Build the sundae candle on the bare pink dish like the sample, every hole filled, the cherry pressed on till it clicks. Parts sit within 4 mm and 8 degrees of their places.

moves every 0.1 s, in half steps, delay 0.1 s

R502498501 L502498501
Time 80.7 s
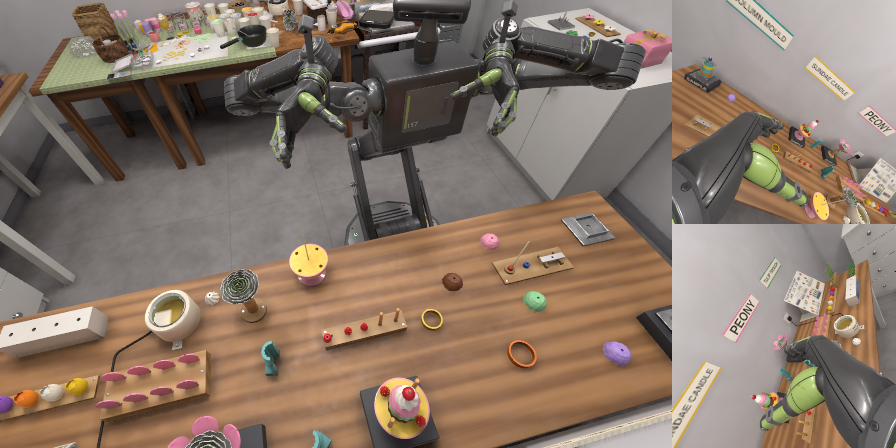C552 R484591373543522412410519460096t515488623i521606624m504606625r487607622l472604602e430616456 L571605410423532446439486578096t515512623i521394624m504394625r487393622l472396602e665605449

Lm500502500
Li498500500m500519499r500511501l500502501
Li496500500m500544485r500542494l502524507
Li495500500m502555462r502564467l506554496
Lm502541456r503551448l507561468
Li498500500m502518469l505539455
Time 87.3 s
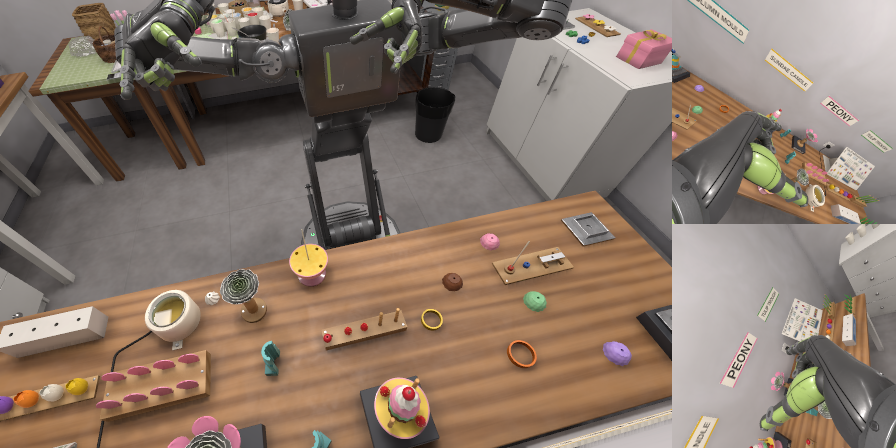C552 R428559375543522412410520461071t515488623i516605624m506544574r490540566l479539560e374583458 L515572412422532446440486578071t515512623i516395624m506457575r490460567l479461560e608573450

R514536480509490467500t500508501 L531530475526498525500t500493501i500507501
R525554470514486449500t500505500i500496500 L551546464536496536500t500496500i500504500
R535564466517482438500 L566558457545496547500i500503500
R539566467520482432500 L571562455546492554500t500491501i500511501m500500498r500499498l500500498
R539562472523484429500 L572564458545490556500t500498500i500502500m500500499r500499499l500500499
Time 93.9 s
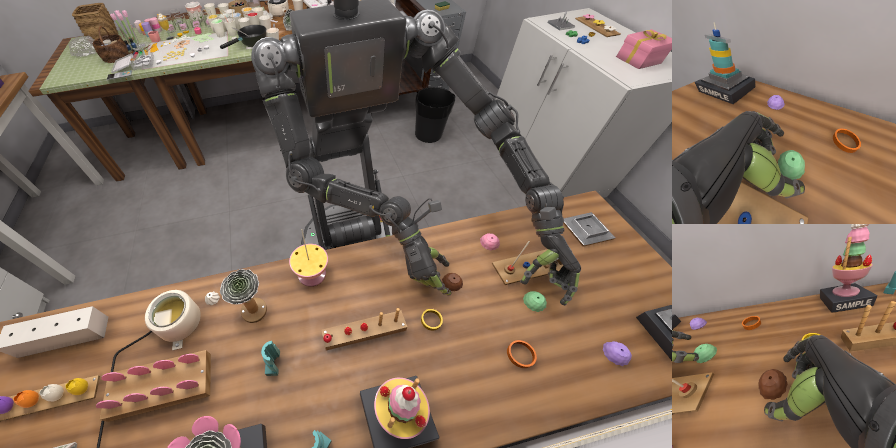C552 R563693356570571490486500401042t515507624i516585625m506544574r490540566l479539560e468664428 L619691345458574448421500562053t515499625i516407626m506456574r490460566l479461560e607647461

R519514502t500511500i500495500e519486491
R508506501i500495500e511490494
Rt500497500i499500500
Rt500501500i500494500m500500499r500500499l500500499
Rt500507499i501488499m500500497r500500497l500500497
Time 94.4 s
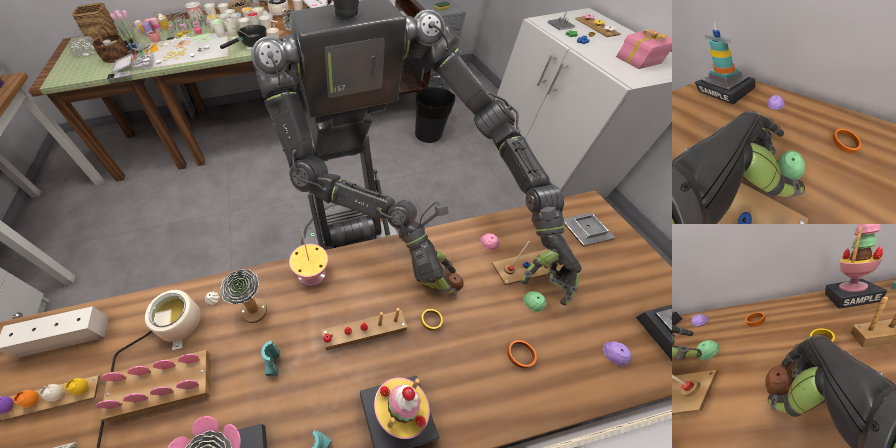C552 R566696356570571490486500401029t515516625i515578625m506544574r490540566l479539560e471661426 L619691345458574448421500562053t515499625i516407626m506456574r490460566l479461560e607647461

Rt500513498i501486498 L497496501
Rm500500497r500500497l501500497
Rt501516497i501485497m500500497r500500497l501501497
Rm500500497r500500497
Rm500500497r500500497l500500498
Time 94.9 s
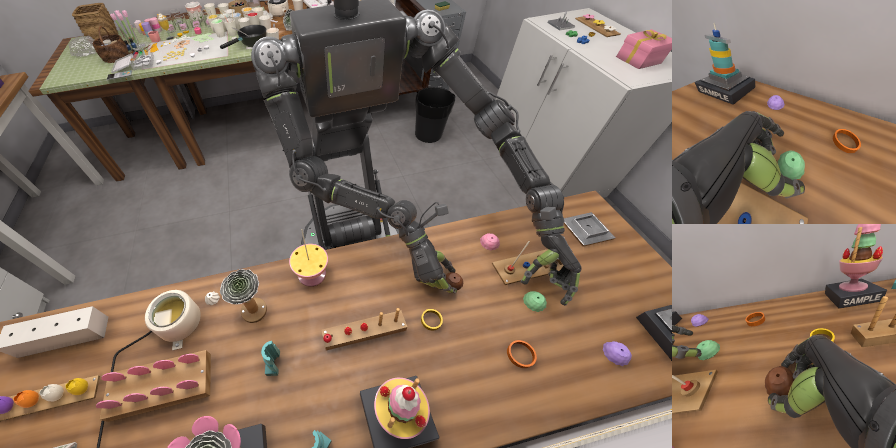C552 R566696356570571490486500401028t515516624i515575625m506544570r490540562l479540555e471661426 L619691345458574448421500562053t515499625i516407626m506456574r490460566l479461560e607647461

R497496501m500500497r500500497l500500498
R495478502e492492488
R488456503t501515498m500500497r500501497l500501498e481492483
R472430505e466496482
R452416509501502498500m500500497l500501498e453498483
R437410513e444498483
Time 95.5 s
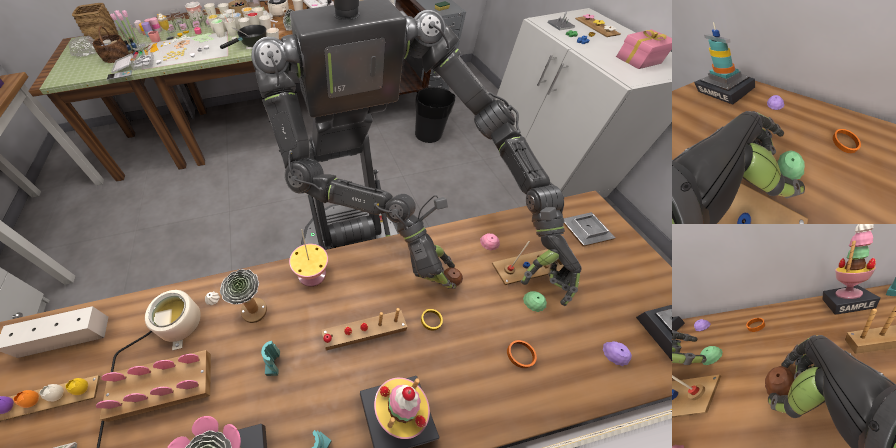C552 R565690356569571490485500401028t515516624i515575625m506544565r490540558l479540552e466661424 L619691345458574448422500562053t515499625i516407626m506456574r490460566l479461560e607647461

R430412514500502500500m500501498r499501499l500501499e441496484
R424414514500504500500e441494484
R421414515e444492488
R421418515500502500500r500502500e452496494
R418420516500504500500e452492494
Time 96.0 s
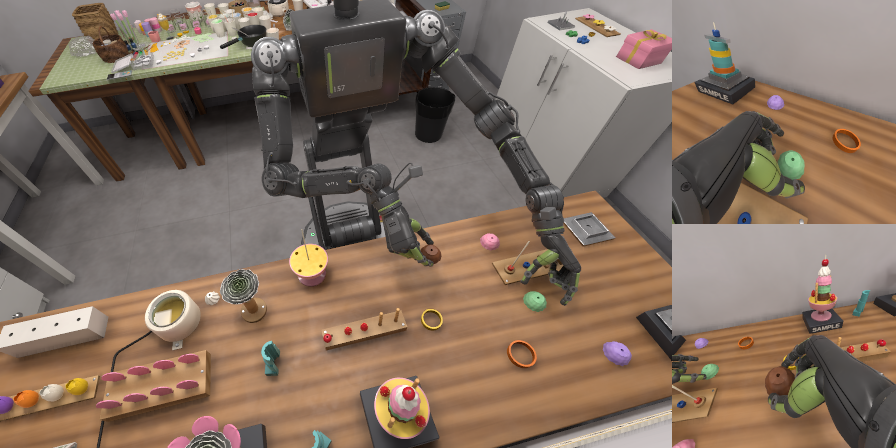C552 R545665360570571487482500402029t515516624i515575625m506545562r490541556l478542551e450660420 L619691345458574448422500562053t515499625i516407626m506456574r490460566l479461560e607647461

R416424517
R412426515500504500500
R406434514
R404440514500504500500
R398446513e425478501
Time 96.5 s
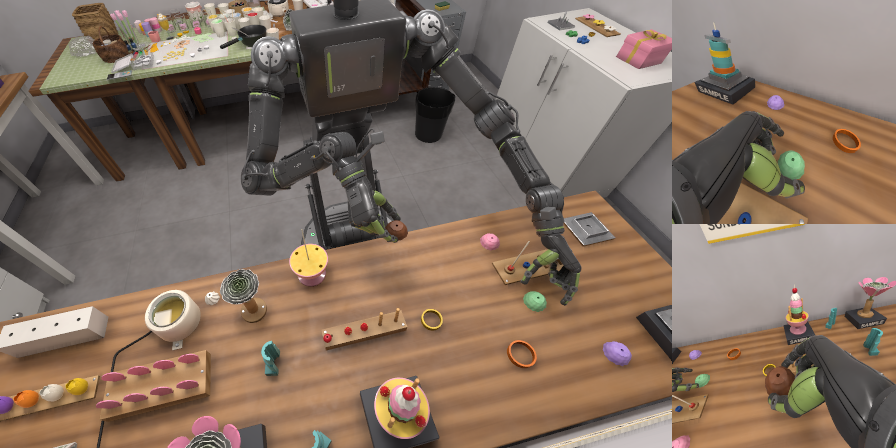C552 R522646364569571485479499402029t515516624i515575625m506545562r490543556l478542551e436657419 L619691345458574448422500562053t515499625i516407626m506456574r490460566l479461560e607646461

R393454513500504500500e416476510
R390466514e412480524
R387476512501504498500e406482538
R388492511
R388504509500504500500
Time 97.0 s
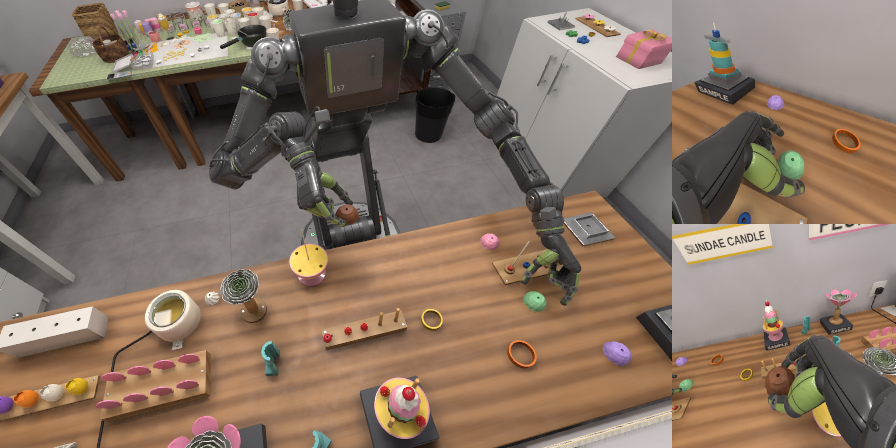C552 R494635368569571482476500403029t515516624i515575625m506545562r490543556l478542551e413652424 L619691345458574448422500562053t515499625i516407626m506456574r490460566l479461560e607646461

R388512509
R390514510500502500500
R403514506500502500500
R419512505
R449510501
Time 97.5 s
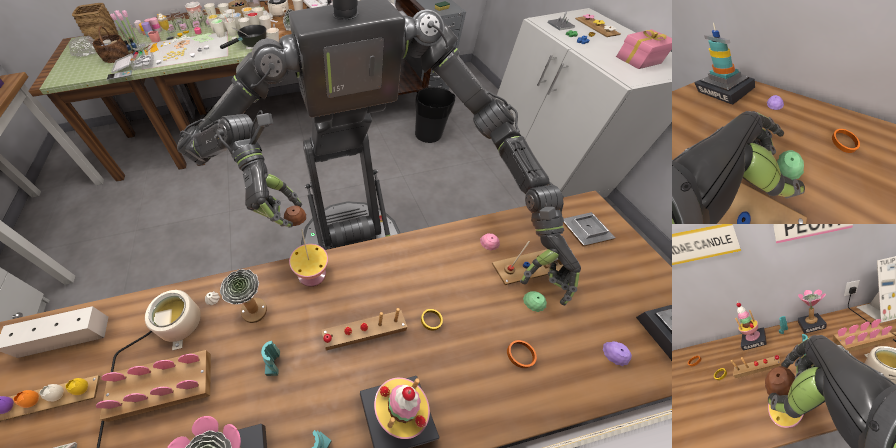C552 R467638370568571481474499404029t515516624i515575625m506545562r490543556l478542551e389645446 L618691345458574448422500562053t515499625i516407626m506456574r490460566l479461560e607646461

R475506497
R492502499
hold
hold
hold
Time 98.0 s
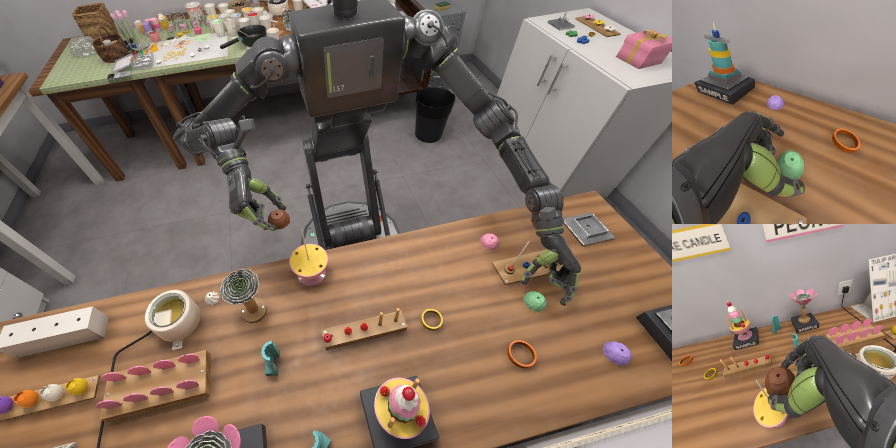C552 R458640369568571481473499404029t515516624i515575625m506545562r490543556l478542551e386645453 L618691345458574448422500562053t515499625i516407626m506456574r490460566l479461560e607646460

hold
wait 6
R503498503
hold
hold
hold
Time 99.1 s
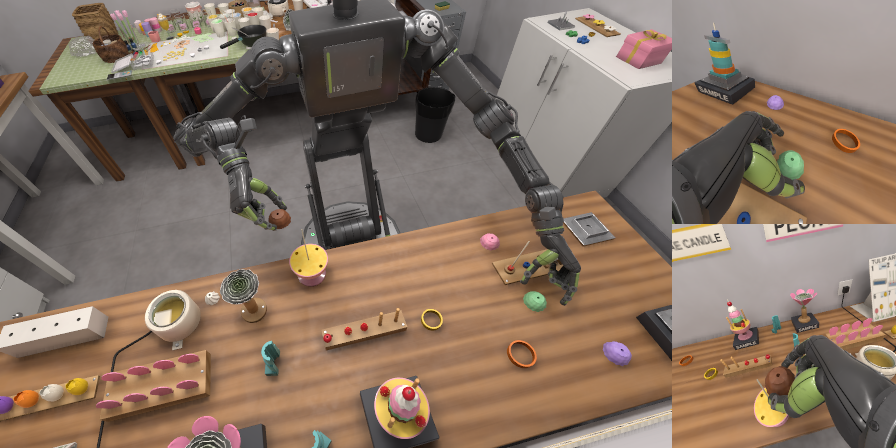C552 R458640370568571481473499404029t515516624i515575625m506545562r490543556l478542551e386645452 L618691345458574448421500562053t515499625i516407626m506456574r490460566l479461560e607646460

R519498497
R539500491
R551500488
R554500487
R541504492
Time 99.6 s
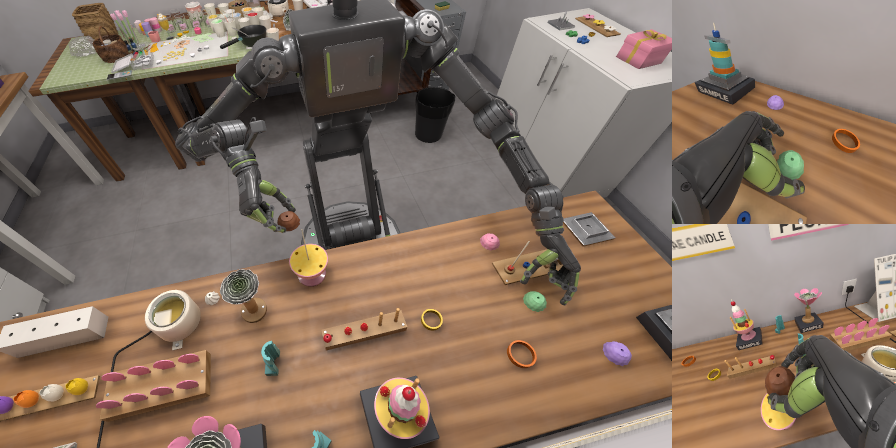C552 R465641368568571481473500404029t515516624i515575625m506545562r490543556l478542551e389646446 L618691345458574448421500562053t515499625i516407626m506456574r490460566l479461560e607646460

R523508497497500501500
R508512501
R503514503
R501518503
R499522502
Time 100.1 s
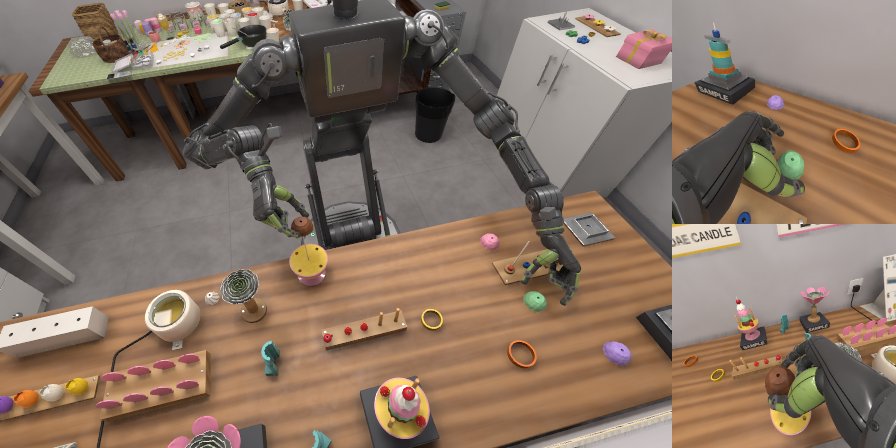C552 R471644366568571480473498404029t515516624i515575625m506545562r490543556l478542551e394649443 L618691345458574448421500562053t515499625i516407626m506456574r490460566l479461560e607646461

R499534502
R499548502
R501560503
R501566503
R501570503
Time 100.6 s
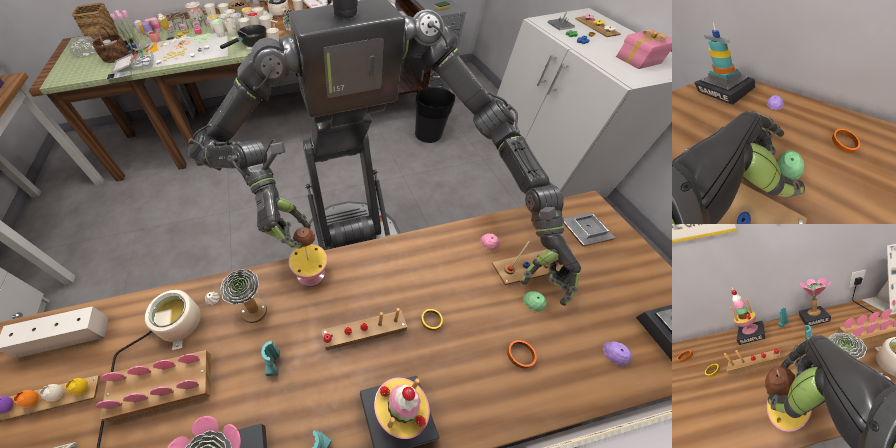C552 R471655366568571480473499404028t515516624i515575625m506545562r490543556l478542551e394653449 L618691345458574448422500562053t515499625i516407626m506456574r490460566l479461560e607646460

R501570503
R501564503
R500560504
R500546504
R501526503
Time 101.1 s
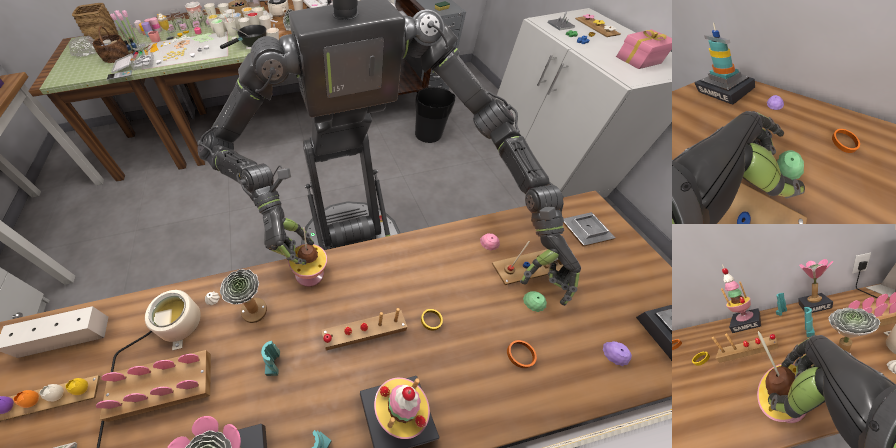C552 R471673366568571480473498404028t515516624i515575625m506545562r490543556l478542551e397659457 L618691345458574448422500562053t515499625i516407626m506456574r490460566l479461560e607646460

R501510503
hold
hold
R504502502
L501500503
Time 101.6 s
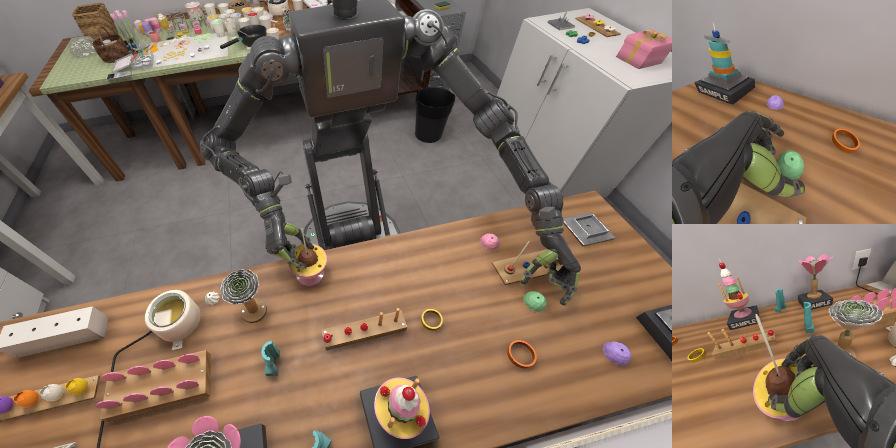C552 R470677366568571479473498404028t515517624i515575625m506545562r490543556l478542551e398660459 L618691345458574448422500562053t515499625i516407626m506456574r490460566l479461560e607646460

L502508505
L502518505
L502520505
L502516505
L503510503
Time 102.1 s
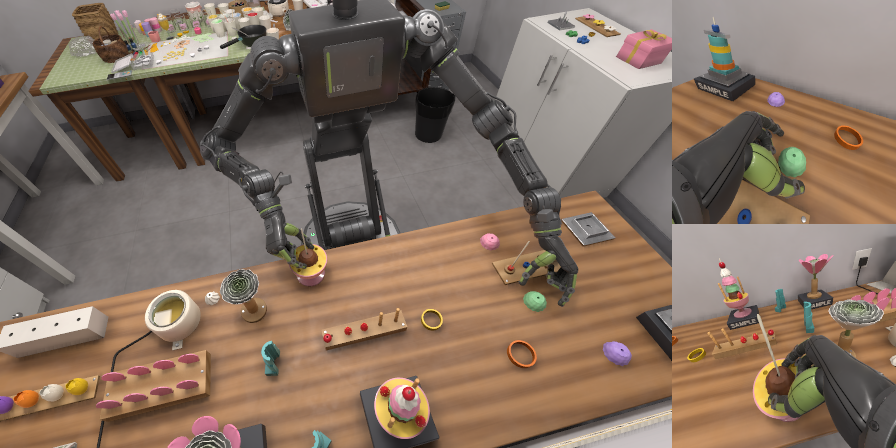C552 R471677366568571480473498404028t515517624i515575625m506545562r490543556l478542551e398660458 L618693345458574448422500562053t515499625i516407626m506456574r490460566l479461560e606647460

L501502503
hold
hold
hold
hold
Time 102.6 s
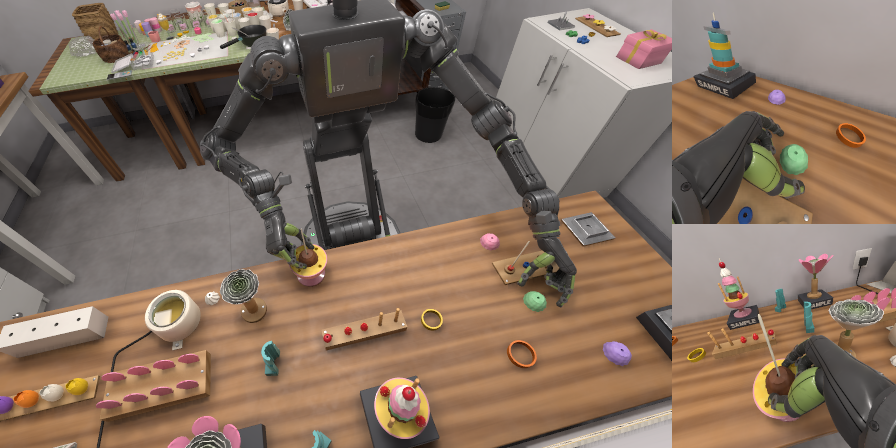C552 R471677366568571480473498404028t515517624i515575625m506545562r490543556l478542551e398660458 L619695346458574448422500562053t515499625i516407626m506456574r490460566l479461560e606648460

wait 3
L502498501
hold
hold
L499498502
hold
R499498502500500500500
hold
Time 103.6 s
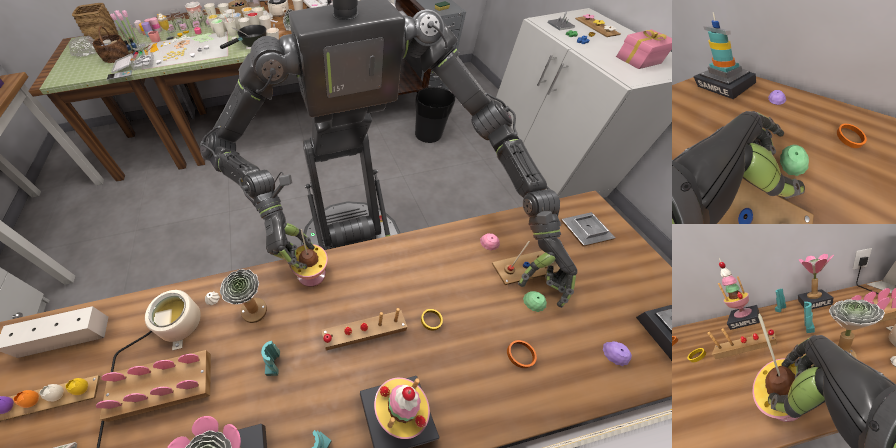C552 R471677366568571480473498404028t515517624i515575625m506545562r490543556l478542551e398660458 L619695346458574448422500562053t515499625i516407626m506456574r490460566l479461560e606648460

R501498503
hold
Rt501512498i502486497 Lt500498500i500502500
Rt500505499i500494499 L494508495t500489500i500511500
R503498503t500499500i500501500 L486518487
Rt500497500i500502500 L484518486t500490500i500510500
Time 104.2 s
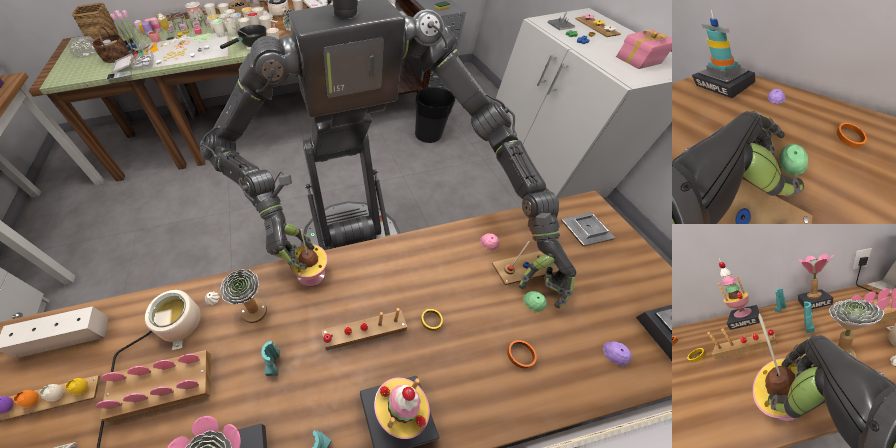C552 R471677366568571480473498404029t515516624i515576625m506545562r490543556l478542551e398660459 L618697345458574448422499562043t515494625i516414626m506456574r490460566l479461560e605648460

R501494503t500495500i500504500 L491510491t500491500i500511500
R490482507t500489500i500511500m500499504r500499502l500499503 Lt500491500i500506500
R474468508t500492500i500511500m500499506r500497504 L499498502t499492500i499505500
R461466509500502500500i500507500m500500507r500498506l501498506 Lt499499499i500504499
R457472507501504498500i500501500m500500506r500499504l500499503 Lt500495499i501511498m500500497r500500497l500500498
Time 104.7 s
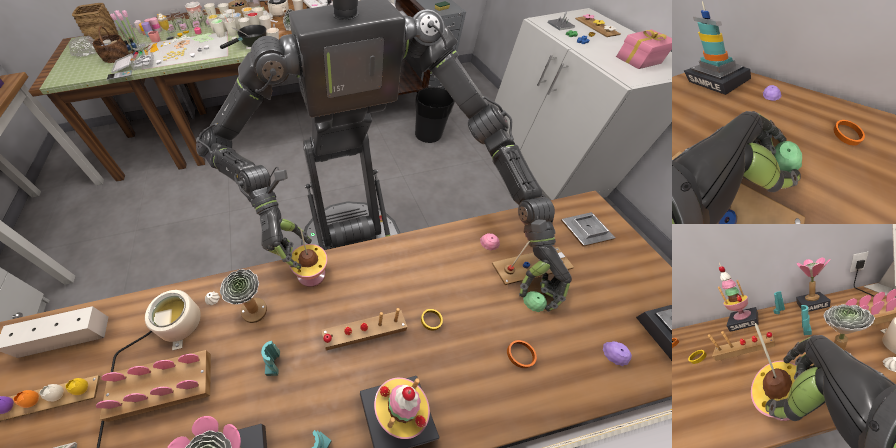C552 R468674367568571480473498404043t515507624i515587625m506544566r490542558l478541553e395658459 L616699343458574448422500562030t516484625i515423626m506456574r490460566l479461560e602648456

R457480507501510498500m500500506l500500503 Lt501490498i502516497
R463488505500518500500r500500502l500500502 Lt500488498m500500497r500500497l501500497
R465494504499528502500r500500502 L499498502t501484498i501515498m500500497r500500497l501499497
R466498502500534500500r500500502 Lm500500497r500500497
R464504501500536500500r500500502l501500501 Lm500500497r500500497l500500498
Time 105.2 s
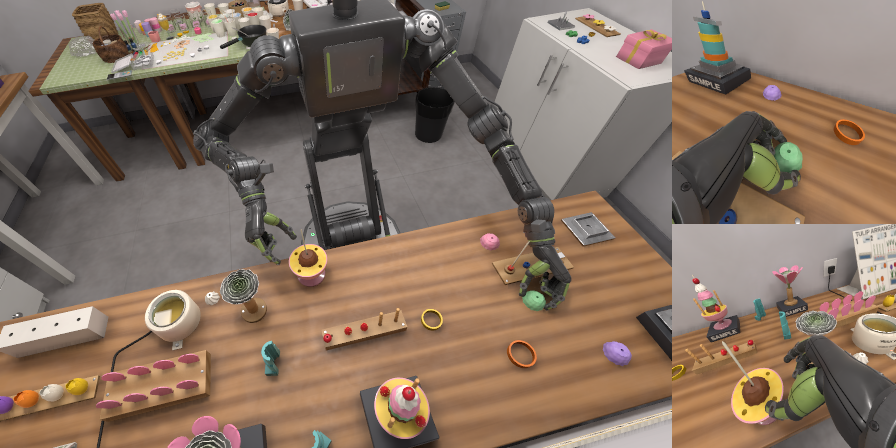C552 R457670368564571469457499410045t515506624i515588625m506544574r490541564l478540558e392656465 L616699343458574448422500562029t516485624i515426626m506456570r490460562l479460556e602648456

R464506501500538500500 Li501515497m500500497r500500497l500500498
R466506502500538500500 L499482502
R466506502500538500500r500500501l500499501e539532511 L499462502m501500497r500499497l500499498
R466508502500538500500e538528508 L493432501500506500500
R465506504499538502500 L482412501500516500500m500500497l500499498
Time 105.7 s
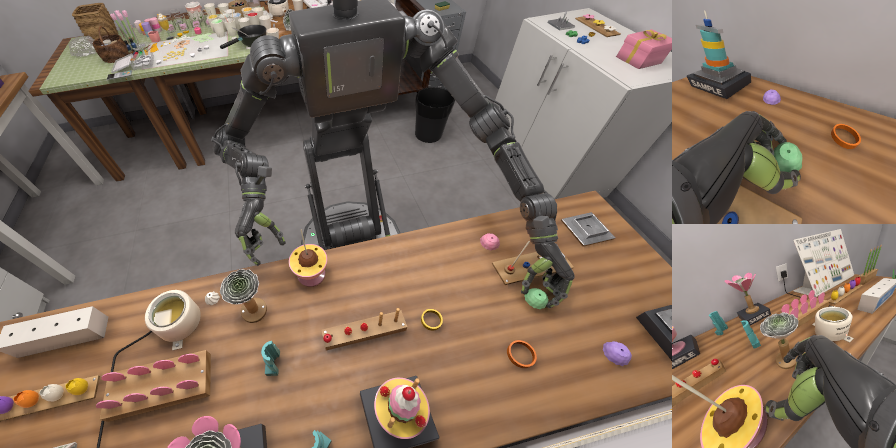C552 R446672367549570449429499430045t515506624i515588625m506544574r490540566l479539559e402666471 L616694343458574448422499562029t516485624i515426626m506456566r491459558l479460553e604648457

R465506504499538502500 L468400499498526499500t500485498m500499498r499499499
R467506505500538500500 L454404495500532500500
R465508504500538500500 L438412492500536500500
R465508504500538500500e536518492 L425420490500538500500m500499499r500499499l500499499
R467506505502534501500 L415434490500538500500
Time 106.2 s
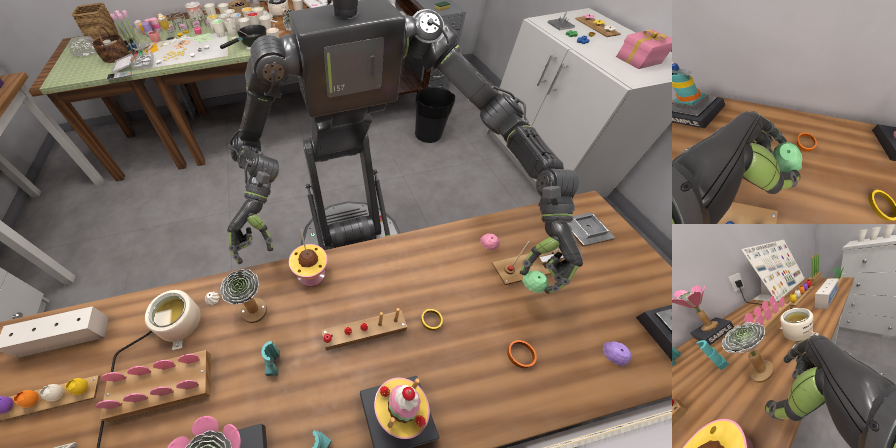C552 R436674367528570435409499460045t515506624i515588625m506544574r490540566l478539560e414673472 L604670341446574461441500581029t515485624i515426626m507455563r490458557l478459551e609640457

R467506505500532500500 L406440488500538500500
R467506505500524500500 L402450489500538500500
R470506504500516500500 L402458489500536500500
R479502503 L399462490500536500500
R490500502 L395466494500538500500
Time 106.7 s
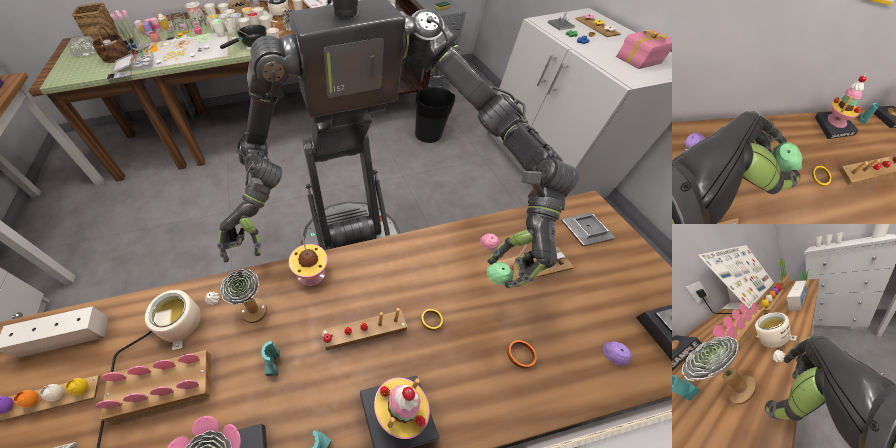C552 R427676368513570430402500481045t515506624i515588625m506544574r490540566l478539560e420676471 L578657338436574482472499596030t515485624i515426626m507455562r490458556l478458551e604634447

L395468499498538499500e460476458
L395470503498536499500
L396472508500538500500
L395476514500538500500
L394476520500534500500
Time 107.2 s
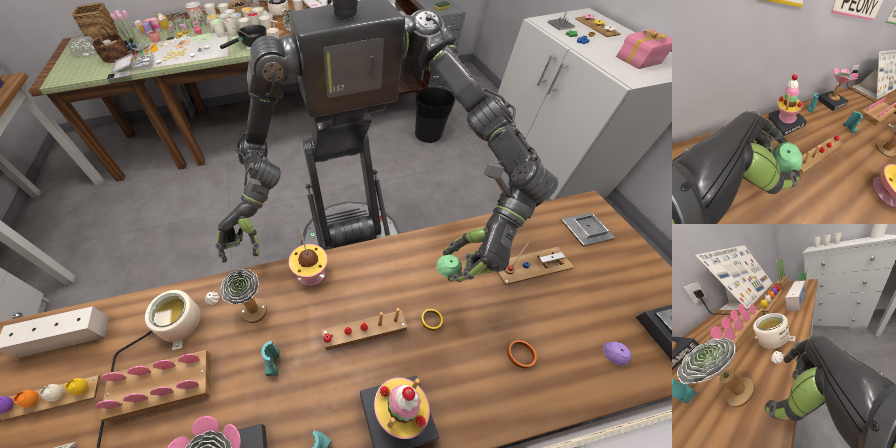C552 R426676368513570430402500481045t515506624i515588625m506544574r490540566l478539560e419676471 L549649340433574505508500600030t515485624i515426626m507455562r490458556l478458551e592629436

L394478525500530500500
L396482532500520500500
L400486536500510500500
L402490541e487518501
L401488543e487514501
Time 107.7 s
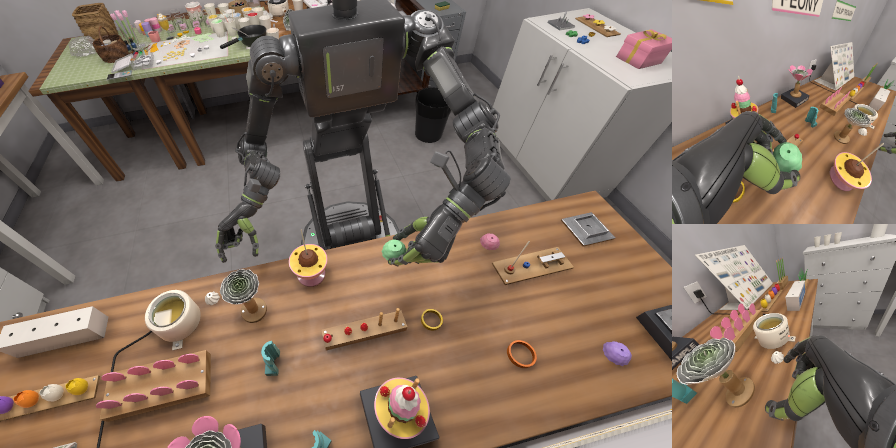C552 R426676368513570430402500481045t515506624i515588625m506544574r490540566l478539560e419676471 L521645347436575518527500596030t515485624i515426626m507455562r490458556l478458551e582629432

L401490545e481514498
L401490543
L402490541501502503500
L408490538
L429494531
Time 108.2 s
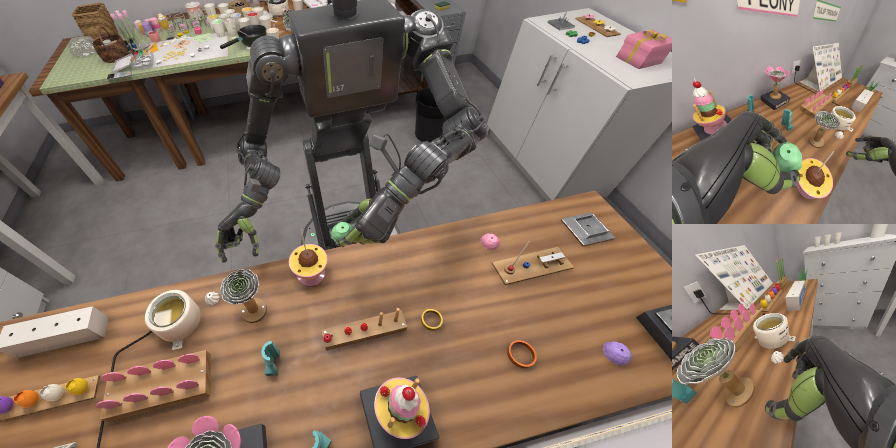C552 R426676368513570430402500481045t515506624i515588625m506544574r490540566l478539560e419676471 L494643358435574519527500596030t515485624i515426626m507455562r490458556l478458551e576632431

L451496522500500500500
L475496513
hold
hold
hold
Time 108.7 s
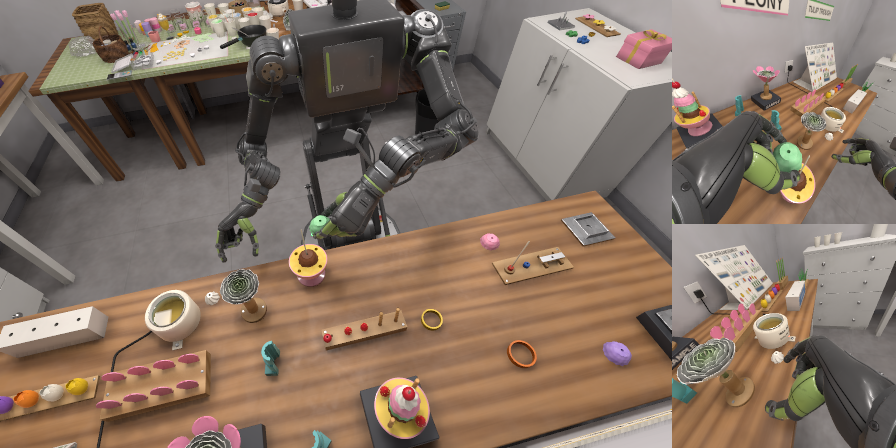C552 R426676368513570430402500481045t515506624i515588625m506544574r490540566l478539560e419676471 L484642362435574519527500596030t515485624i515426626m507455562r490458556l478458551e571633430

hold
L501498503
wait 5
L503496503
hold
hold
L503498503
hold
L501498503
L487498505
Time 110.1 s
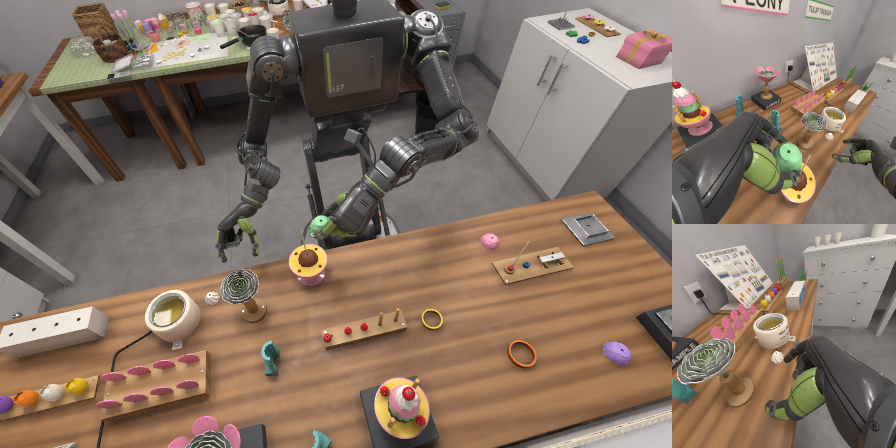C552 R426676368513570430402500481045t515506624i515588625m506544574r490540566l478539560e419676471 L485642362435574519527500596030t515485624i515426626m507455562r490458556l478458551e571633430

L469500510
L454504514499500502500e476498494
L446506517e482488492
L459508512e491482491
R504496502 L477510507e496486494
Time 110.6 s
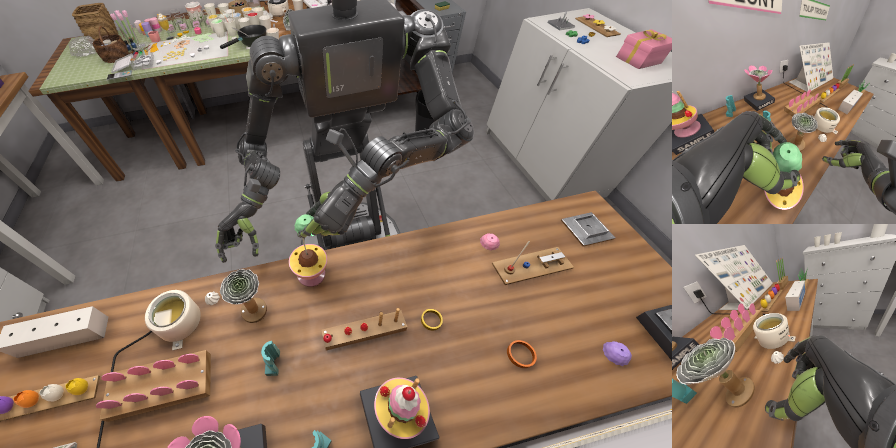C552 R426676368513570430402500481045t515506624i515588625m506544574r490540566l478539560e419676471 L474644365435574518527500596030t515485624i515426626m507455562r490458556l478458551e567632429

L491512505e501494498
L498514504e502500501
L503518503e504502502
L503520503
L501532503
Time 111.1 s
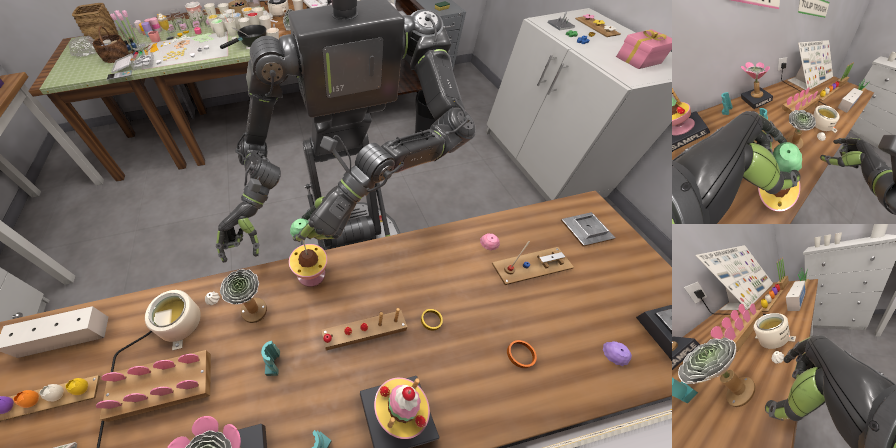C552 R427676368513570430402500481045t515506624i515588625m506544574r490540566l478539560e420676471 L472648365435574518527500596030t515485624i515426626m507455562r490458556l478458551e568631429

L501550503
L501562503
L502566501
L502566501
L501562503e496518509
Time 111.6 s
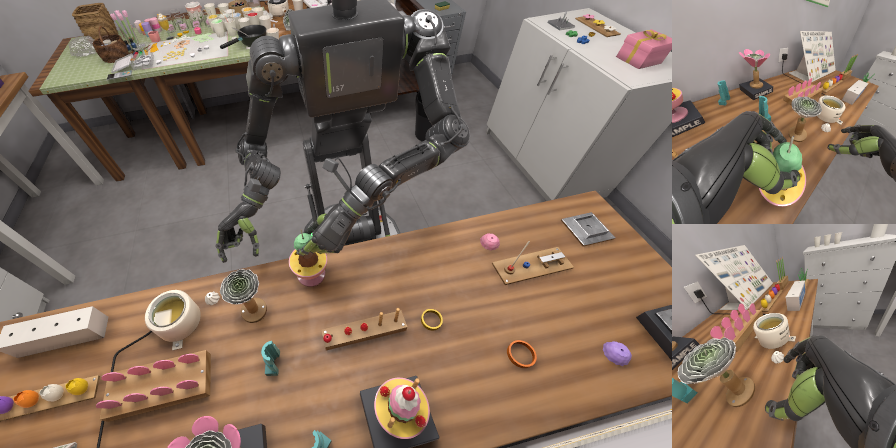C552 R427676368513570430402500481045t515506624i515588625m506544574r490540566l478539560e420676471 L472664365435574518528500596030t515485624i515426626m507455562r490458556l478458551e567638432

L500548504e501506503
L504528502e502500501
L504512502e500498500
hold
hold
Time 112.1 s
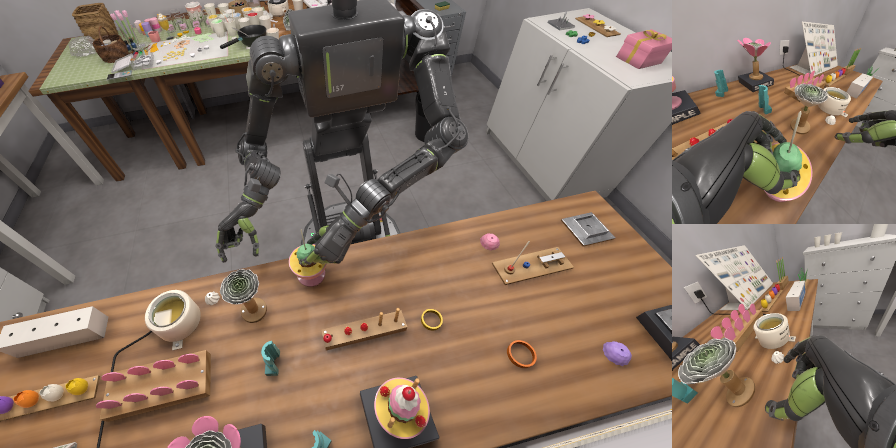C552 R427676368513570430402500481045t515506624i515588625m506544574r490540566l478539560e420676471 L472673365435574518528500596030t515485624i515426626m507455562r490458556l478458551e566640433

hold
Lt499491499i501509499
Lt500498500i500502500
Lt500502500i500498500
Lt500504500i500496500
Lt500507500i500491500m500501502r500501502l500501501
Lt500517499i501481499m500501505r500503503l501503503
Lt500511500i500485500m500501506r500501506l500501504
Lm500500506r500501504l501502504
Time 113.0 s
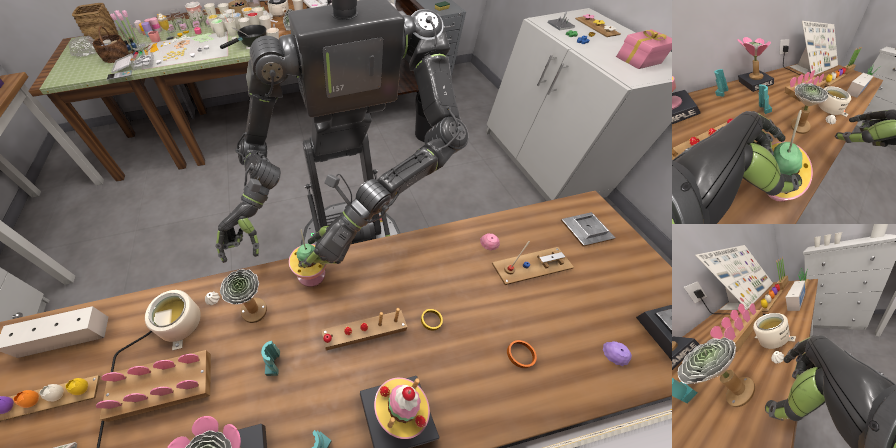C552 R427676368513570430402500481045t515506624i515588625m506544574r490540566l478539560e420676471 L472674365435574518527500596044t515494625i515415626m507456565r490459557l478459552e566640433

Li500499500m500500506r500500503l501501505
Lm500501505r500500502
Lr500500502l500500503
L501496503r500500502
L506492501m500500501r500500502
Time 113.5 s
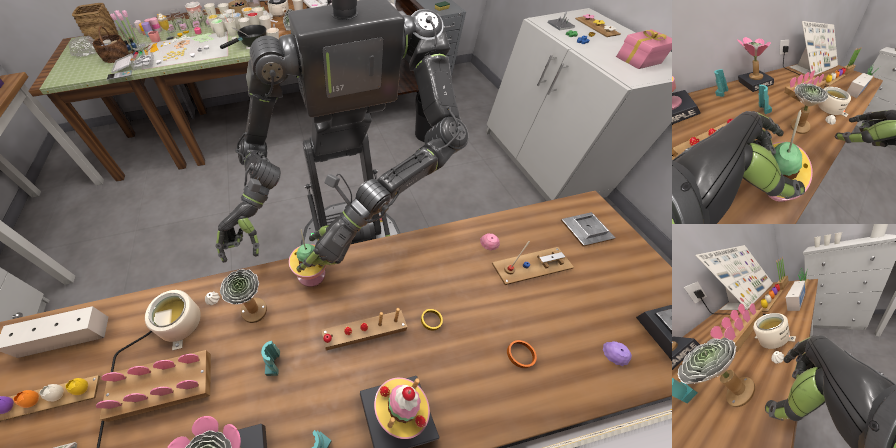C552 R427676368513570430402500481045t515506624i515588625m506544574r490540566l478539560e420676471 L472674365435574518527500596054t515500625i515407626m507457573r490460563l479461558e566640433

L516480498r500500502l500500501
L532472497r500500502
L553474500
L572484506
L591492508
